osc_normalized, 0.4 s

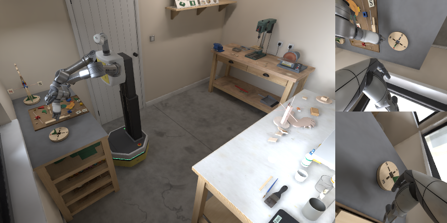R 659 59 955, 40 -21 -89, 20 97 -14, 23, tips 15 23 122, 17 78 123, 6 47 80, -11 44 71. L 690 268 1249, 81 51 -27, -10 58 81, 33, tips 14 -17 124, 17 -84 125, 7 -47 80, -11 -44 71. Base. Camera 750 1804 2081, -50 -63 -59, -78 62 0

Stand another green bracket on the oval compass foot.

[-0.105, -0.547, -0.052, -0.118, 0.209, 0.420, 0.55, 0.000, 0.000, 0.000, 0.000, 0.000, 0.000, 0.000, 0.000, 0.000, 0.000, 0.000, 0.000, -0.001, 0.001, 0.000, 0.000, 0.000, 0.000, 0.37, 0.000, 0.000, 0.000, 0.000, 0.000, 0.000, 0.000, 0.000, 0.000, 0.000, 0.000, 0.000, 0.000, 0.000, 0.000]
